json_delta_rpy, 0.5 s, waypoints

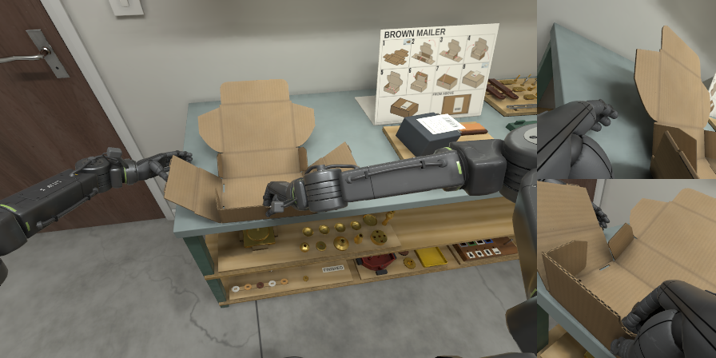R 463 -55 42, -9 33 -94, 98 22 -1, 0, tips 14 34 104, 17 45 105, 4 43 104, -10 40 102, -23 42 92. L 617 155 57, -27 -93 -26, -95 21 22, 81, tips 12 27 93, 18 -105 94, 3 -106 95, -11 -106 92, -25 -101 75. Base. Head -8 49. Camera 131 -10 544, 65 -9 -75, -13 -99 0

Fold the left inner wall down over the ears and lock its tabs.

{"right": {"position": {"x": 11.5, "y": -0.3, "z": -6.1}, "rotation": {"roll": 0.7, "pitch": 5.6, "yaw": -0.5}, "thumb": {"thumb_x": 3.7, "thumb_y": 30.8, "thumb_z": -18.7}, "index": {"index_x": -0.2, "index_y": -19.1, "index_z": -9.7}, "middle": {"middle_x": 0.3, "middle_y": -7.4, "middle_z": -3.8}, "ring": {"ring_x": 0.6, "ring_y": -4.0, "ring_z": -2.4}, "little": {"little_x": -0.1, "little_y": -0.1, "little_z": 0.0}}, "left": {"position": {"x": 0.0, "y": 0.0, "z": -0.1}, "thumb": {"thumb_x": 0.2, "thumb_y": 0.2, "thumb_z": -0.1}, "index": {"index_x": -0.1, "index_y": 0.0, "index_z": -0.1}, "middle": {"middle_x": 0.1, "middle_y": 0.3, "middle_z": -0.8}, "ring": {"ring_x": 0.1, "ring_y": 0.5, "ring_z": 0.6}, "little": {"little_x": -0.3, "little_y": -0.8, "little_z": -1.0}}}
